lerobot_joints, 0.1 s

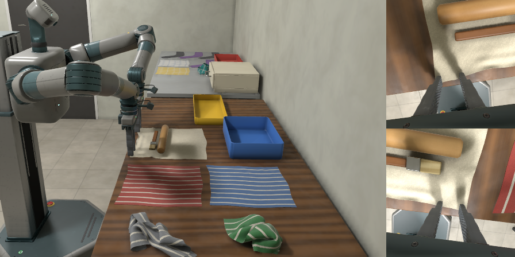R joints 113 44 -122 130 -87 68 81, 466 -216 15, 0 0 -100, -1 -100 0, 38. L joints 109 19 -114 122 -83 67 97, 462 38 16, 0 0 -100, -1 -100 0, 40. Torso joints 570. Base. Camera 689 -1604 676, 2 93 -37, 100 -1 2
{"right_j1.pos": 113.2, "right_j2.pos": 44.3, "right_j3.pos": -121.6, "right_j4.pos": 130.0, "right_j5.pos": -87.0, "right_j6.pos": 68.3, "right_j7.pos": 81.1, "right_grip.pos": 30, "left_j1.pos": 108.9, "left_j2.pos": 18.8, "left_j3.pos": -113.6, "left_j4.pos": 121.5, "left_j5.pos": -82.8, "left_j6.pos": 66.5, "left_j7.pos": 97.0, "left_grip.pos": 31, "t1.pos": 570.0, "forward.pos": 0.0, "left.pos": 0.0, "turn_left.pos": 0.0}

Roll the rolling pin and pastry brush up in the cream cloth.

{"right_j1.pos": 112.9, "right_j2.pos": 44.2, "right_j3.pos": -121.7, "right_j4.pos": 130.0, "right_j5.pos": -87.4, "right_j6.pos": 68.1, "right_j7.pos": 81.3, "right_grip.pos": 30, "left_j1.pos": 108.7, "left_j2.pos": 18.8, "left_j3.pos": -113.8, "left_j4.pos": 121.5, "left_j5.pos": -83.1, "left_j6.pos": 66.4, "left_j7.pos": 97.1, "left_grip.pos": 31, "t1.pos": 570.0, "forward.pos": -0.1, "left.pos": 0.0, "turn_left.pos": 0.0}
